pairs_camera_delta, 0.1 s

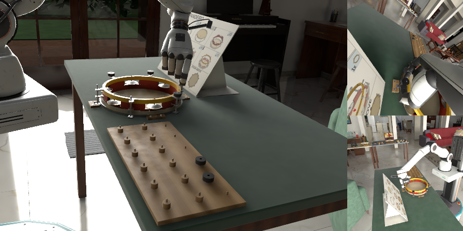R 30 -115 1258, -6 92 38, -1 38 -93, 12, tips 24 43 155, 25 88 157, 9 64 89, -14 61 80, -31 59 73. Base. Camera 426, 6 -92 -38

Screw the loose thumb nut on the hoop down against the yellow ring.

position x=+0 y=+0 z=-2 rotation rx=+1.3 ry=-20.4 rz=-8.7 grip=+4 thumb thumb_x=+0 thumb_y=-3 thumb_z=+0 index index_x=+0 index_y=+3 index_z=+0 middle middle_x=+0 middle_y=-1 middle_z=+0 ring ring_x=+0 ring_y=+0 ring_z=+0 little little_x=+1 little_y=+0 little_z=+1 | base forward=+0 left=+0 turn_left=+0.0
